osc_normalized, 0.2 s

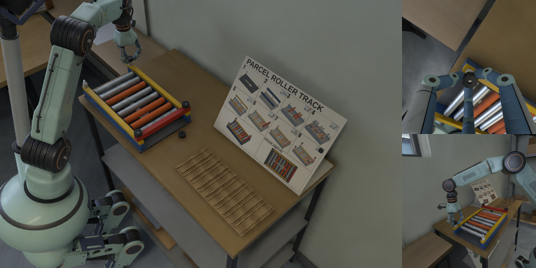R 373 397 94, 0 1 -100, 36 -93 -1, 23, tips 0 -19 145, 21 8 145, -15 8 144. Base. Camera 83 -930 1108, 28 60 -75, 90 -43 0

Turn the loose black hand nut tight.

[0.001, 0.001, -0.005, -0.001, 0.003, -0.090, 0.89, 0.000, 0.000, 0.000, 0.000, 0.000, 0.000, 0.000, 0.000, 0.000, 0.000, 0.000, 0.000]
